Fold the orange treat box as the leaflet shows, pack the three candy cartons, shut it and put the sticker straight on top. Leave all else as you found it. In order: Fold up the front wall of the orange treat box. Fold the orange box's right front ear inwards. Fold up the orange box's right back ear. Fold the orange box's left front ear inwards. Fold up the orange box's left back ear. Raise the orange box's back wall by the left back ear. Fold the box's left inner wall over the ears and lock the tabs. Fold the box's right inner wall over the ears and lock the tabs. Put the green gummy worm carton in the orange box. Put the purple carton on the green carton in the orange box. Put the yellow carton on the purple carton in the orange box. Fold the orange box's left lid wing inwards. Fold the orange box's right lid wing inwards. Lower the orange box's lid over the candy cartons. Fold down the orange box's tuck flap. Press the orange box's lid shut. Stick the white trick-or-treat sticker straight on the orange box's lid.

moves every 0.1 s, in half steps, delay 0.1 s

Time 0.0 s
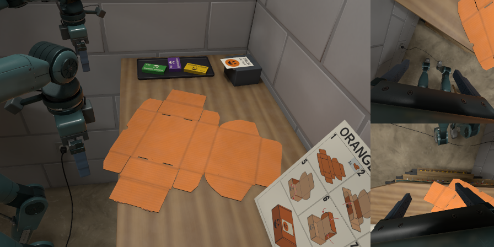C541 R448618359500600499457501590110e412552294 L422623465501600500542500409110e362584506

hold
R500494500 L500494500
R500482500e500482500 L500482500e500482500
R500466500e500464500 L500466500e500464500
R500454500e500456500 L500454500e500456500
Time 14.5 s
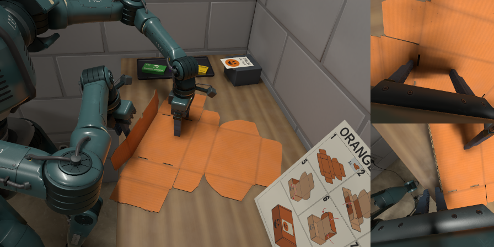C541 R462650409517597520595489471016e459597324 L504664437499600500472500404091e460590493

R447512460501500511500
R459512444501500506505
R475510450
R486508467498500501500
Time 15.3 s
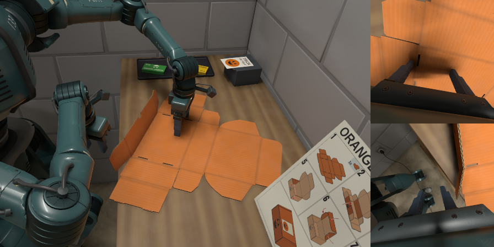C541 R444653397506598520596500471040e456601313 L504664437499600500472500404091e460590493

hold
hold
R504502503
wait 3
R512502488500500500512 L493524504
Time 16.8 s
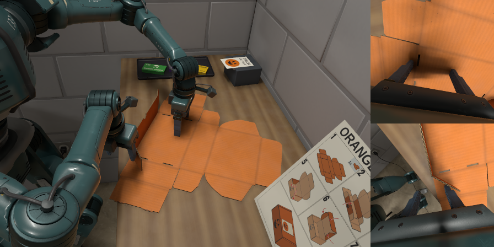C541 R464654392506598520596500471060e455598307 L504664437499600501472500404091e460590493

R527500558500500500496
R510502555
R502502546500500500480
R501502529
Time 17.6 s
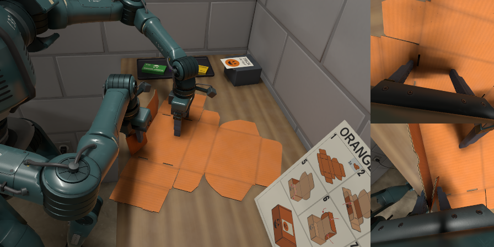C541 R470654408506598520596500471022e459598323 L504664437499600500472500404091e460590493

R503502501500500500490
R503502501500500500490
R503502501500500500493
R503502501500500500494
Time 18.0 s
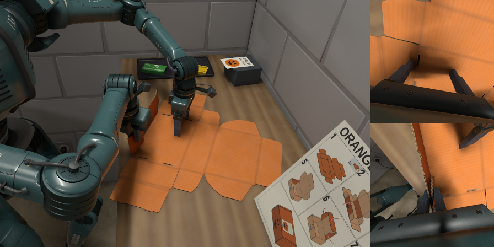C541 R470654408506598520596500471012e459598323 L504664437499600500472500404091e460590493

hold
hold
hold
hold
hold
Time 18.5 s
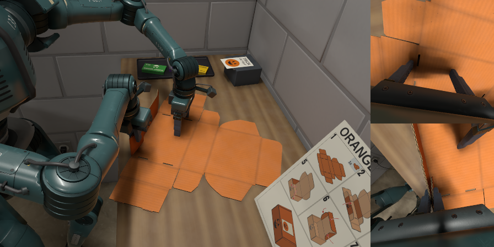C541 R470654408508598520596498470008e459598323 L504664437499600501472500404091e460590493

hold
R498502501500498504510
R500500500
R504494500499498503515
R513466494
R515438486498492501496
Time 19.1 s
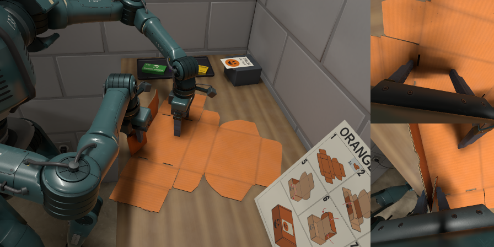C541 R470653407507598520596499471024e459598323 L504664437499600501472500404091e460590493

R523438460491466500497
R529456432482438500496
R535478418478424500500
R540496418477418498492
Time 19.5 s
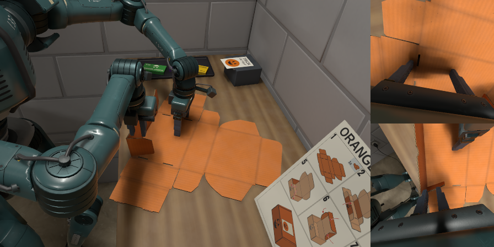C541 R474641399503599514600498496018e460589318 L504664437499600500472500404091e460590493

R549514422482414495500
R558528424487414495497
R567542429492414497500
R572552433495414498495
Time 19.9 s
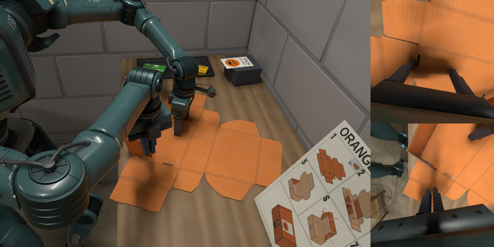C541 R484643381501600501583499556005e459585311 L504664437499600500472500404091e460590493

R568560439496420497500
R561562447498430496500
R543562470498454496500
R525558492499478498500
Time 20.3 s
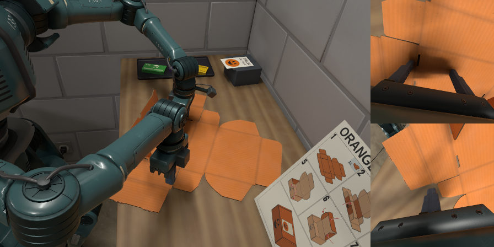C541 R498655367502600499538500593000e457589306 L504664437499600501472500404091e460590493

R513548503
R507536505
R504520503
hold
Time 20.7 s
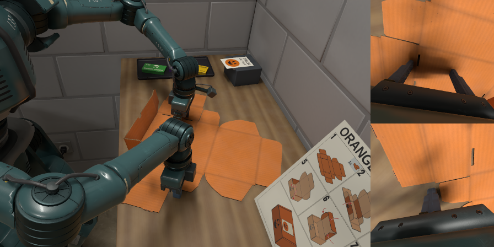C541 R502664366503600499529500596000e457593308 L504664437499600500472500404091e460590493

hold
R506510513 L495526503
R510508520 L494528501
R510506524
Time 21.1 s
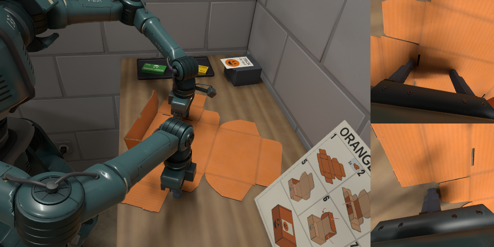C541 R502664366503600498529501596000e457593309 L504664437499600501472500404091e460590493

R507504519
R504500512
R504492509
R505484511
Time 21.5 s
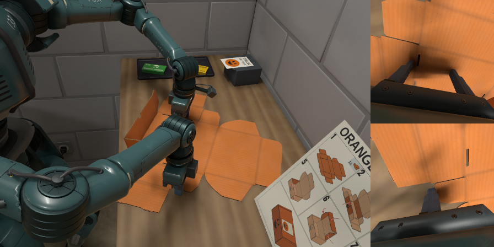C541 R503664368503600498529501596000e458593311 L504664437499600501472500404091e460590493

R505476511
R505472515
R507470519504500498500
R508468525505500497500
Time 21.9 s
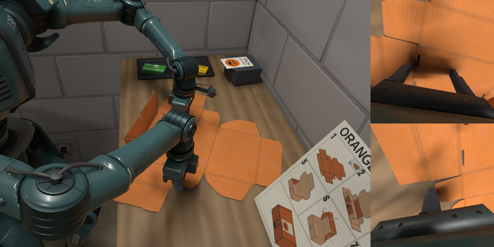C541 R503659369503600498529501596000e458591311 L504664437499600501472500404091e460590493

R511468530508500498500
R512472539508500498500
R515476544508498498500
R516482550508500498500
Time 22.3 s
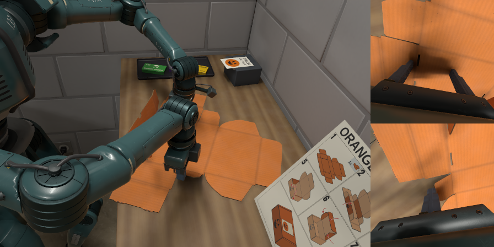C541 R504652373504600501529498596000e459588313 L504664437499600501472500404091e460590493

R516490550506500499500
R515494548506500499500
R516502550508500498500
R517514547507500496500
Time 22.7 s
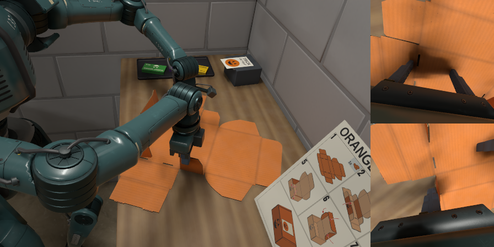C541 R507649384505600506529493596000e461588321 L504664437499600501472500404091e461590493

R517522543505500497500
R513530536506500499500
R511534530
R510534524502500499500
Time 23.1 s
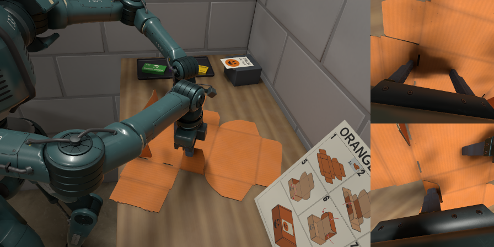C541 R510653393507599511528487595000e461591328 L504664437499600501472500404091e461590493

R507534519
R506538513
R504538509
R503526505
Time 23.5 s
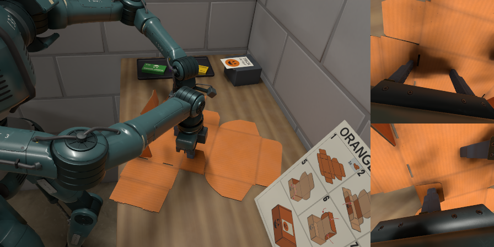C541 R511660397507599512528486595000e460594334 L504664437499600501472500404091e461590493

R504514503
hold
R503510501
R499490498503500496500
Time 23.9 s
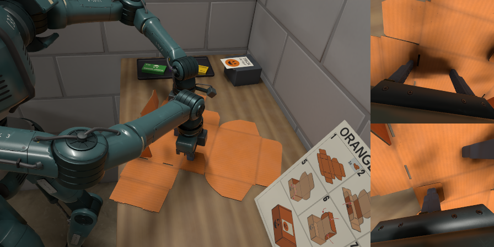C541 R511662397508599512528486595000e460595335 L504664437499600501472500404091e461590493

R491466495504500496510
R470452499502502495509
R450460507496502497519 L494522501500502504497
R447478515494500501500 L493498504
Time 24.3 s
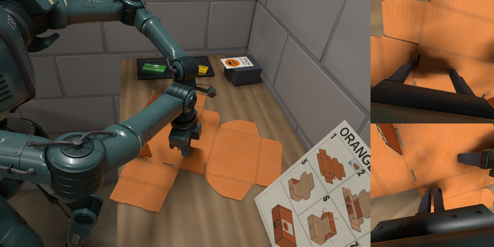C541 R506654397511598513528484595008e461592329 L504664437499600501472500404091e460590493

R453496519491500504522 L488466508500500504487
R462504519491500504500 L489424523
R469508518491500504518 L486400538500496500487
R476510519491498504500 L471410550499476503500
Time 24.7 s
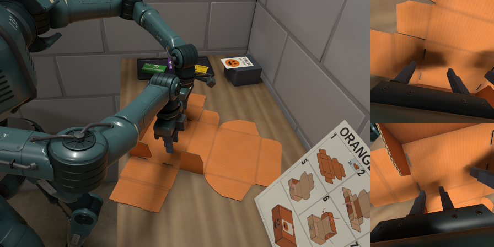C541 R497653401509599507529491595038e461590329 L502653441497600501472500404073e458587497

R479514517491500504517 L456432555496450506491
R480520519491500504500 L444460554495432507500
R480526519493500504500 L437482549494422505495
R489534514495500503500 L435494545494416505500
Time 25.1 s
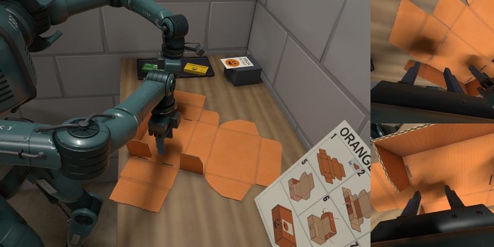C541 R493656405506600501529498596059e461591336 L493641451495600497505497400060e446581508

R497540508 L437496544495414507494
R501538506 L436498543495416509500
R500530504 L434502542495416512492
R499520503 L432512538494418514500
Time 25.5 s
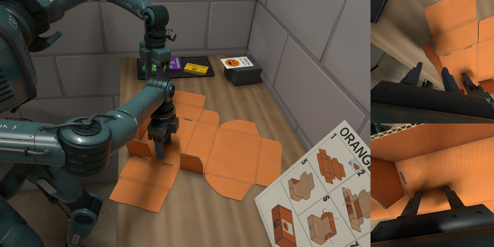C541 R491663407505600498529500596059e460594341 L477639462495599487570494429045e427579518

L435526535494422514500
L455548522495448512500
L478564511496474506500
L496556504
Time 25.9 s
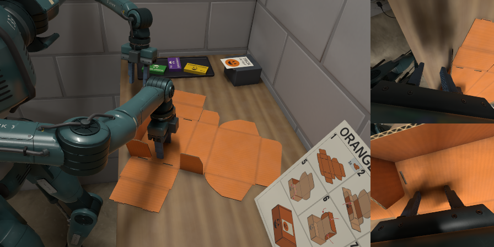C541 R491663407505600498529500596059e460594341 L465647468494598480595499469041e410577522

L501538502501498502500
L503520501
L503508501
hold
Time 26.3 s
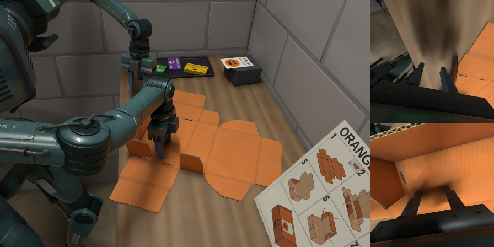C541 R491663407505600498529500596059e460594341 L464654468494598480596500472041e411577522

hold
hold
hold
L504502503
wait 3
R498522501 L516500505500500500511
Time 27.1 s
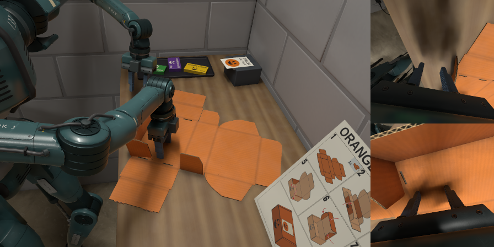C541 R491663407505600498529500596059e460594341 L465654469494598480596500471041e412577522

R498524496 L533500508500500500519
L552500501
L563502491
L567502478
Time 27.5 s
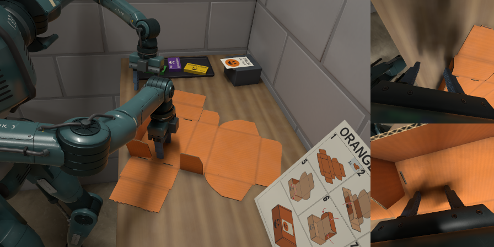C541 R491663407505600498529500596059e460594341 L472653469494598480596500471060e416579521

L564502462e570510479
L547502446e565502479
L531500436e556506477
L508500436
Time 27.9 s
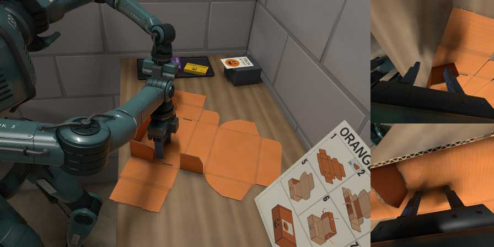C541 R491663407505600498529500596059e460594341 L484654460494598481596500471060e431581517

L490502440500500500496
L481502452
L478502464498500501480
L484502477
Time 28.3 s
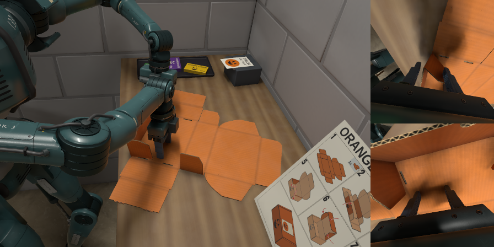C541 R491663407505600498529500596059e460594341 L481654448494598481596500472051e438583513

L494502487500500500475
L499500494
hold
hold
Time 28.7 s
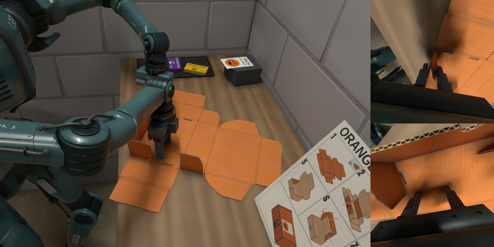C541 R491663407505600498529500596059e460594341 L479654445494598481596500472022e438583513

L503502501498500501490
L503502501498500501490
L503502501500500500493
L503502501500500500494
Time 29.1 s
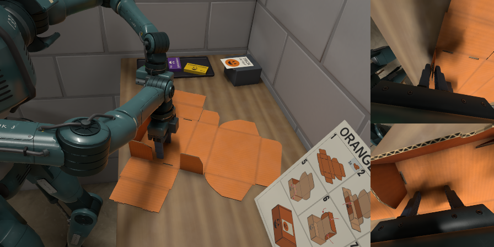C541 R491663407505600498529500596059e460594341 L480653445494598480596500472012e438583513

L501502502501500502495
hold
hold
L496502502501502502500
hold
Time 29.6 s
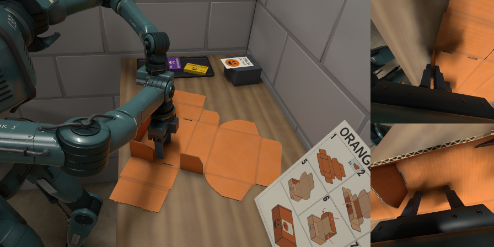C541 R491663407505600498529500596059e460594341 L480653445495598480596499473008e438583513

hold
L499502503502502504510
L501500502
L506494499501502502512
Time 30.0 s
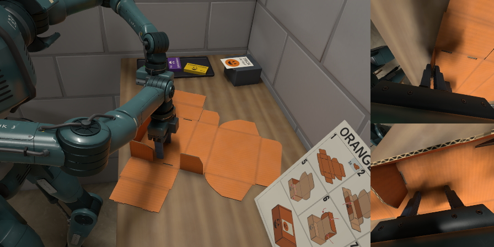C541 R491663407505600498529500596059e460594341 L480653445495598480596499472012e438583513

L513466500
L520438508502508499496
L539438525507534496500
L562456543513562491496
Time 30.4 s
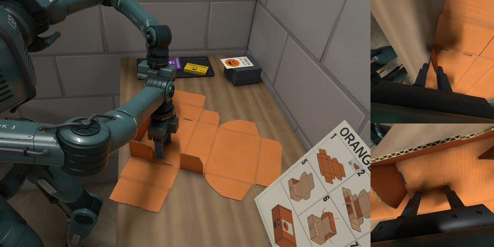C541 R491663407505600498529500596059e460594341 L482646446495598481595499470020e439581513

L574478550518576487500e531486482
L578496550518582487495
L581512542514584488500
L587528535508584489497
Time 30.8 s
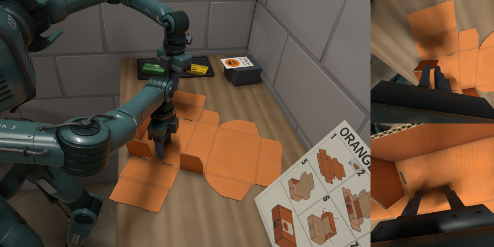C541 R491663407505600498529500596059e460594341 L497640456497600495566498425011e445579509

L593542525503584492500
L595552520502586495494
L592560515502582495500
L581564511500570496500
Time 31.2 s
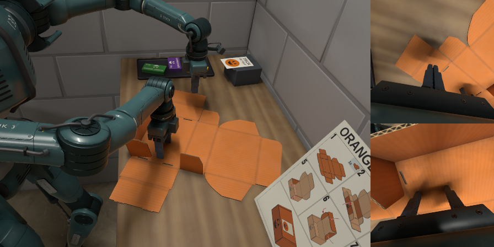C541 R491663407505600498529500596059e460594341 L517648462502600500508500400000e454582502

L553564503498544496500
L527562496498520496500
L511552495
L504538496e508508489
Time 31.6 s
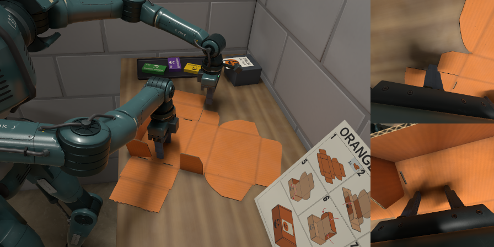C541 R491663407505600498529500596059e460594341 L529661463503600498472499404000e461588493

L503520496
hold
L504506498500500500500
hold
hold
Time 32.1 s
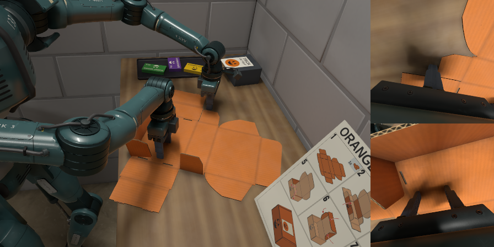C541 R491663407505600498529500596059e460594341 L529665463504600499472500404000e462589492

R499524498 L503506492
R500524500 L501506488
R501524502 L500504487
L499502489
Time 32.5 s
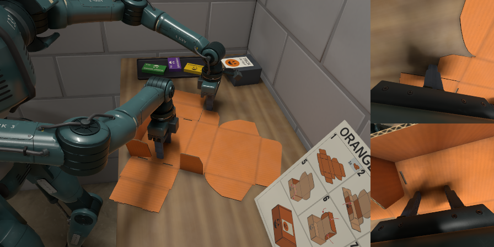C541 R491663407505600498529500596059e460594341 L529665461504600499472500404000e462589491

L501498493
L501492493
L500484491
L499480489
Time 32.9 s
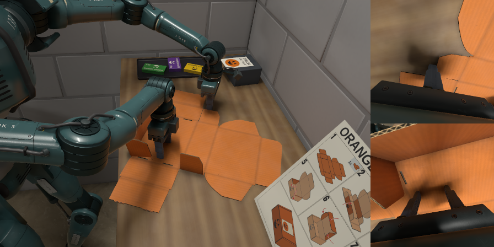C541 R491663407504600498529501596059e460594341 L529663461504600500472501404000e462589491

L500476487
L498472483496502502500
L496470478495502503500
L495472471493500504500
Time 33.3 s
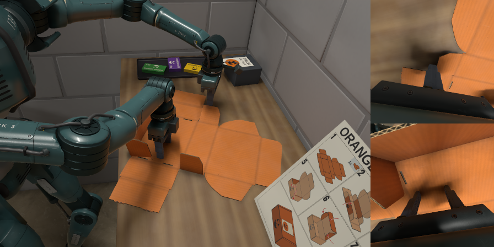C541 R491663407504600498529501596059e460594341 L528658460504600499472501404000e462586492

L492474466492500502500
L490478458492500502500
L489486452493500504500
L489492452493500504500
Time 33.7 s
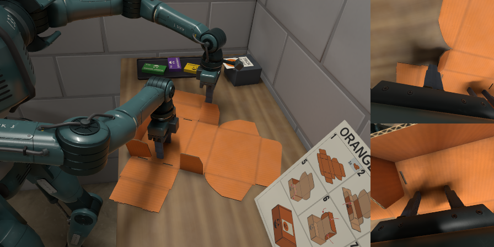C541 R491663407505600498529500596059e460594341 L526651452503600495472496404000e462584493

L489496454492500502500
L489502454492500502500
L489514454493500504500
L490522458493500504500
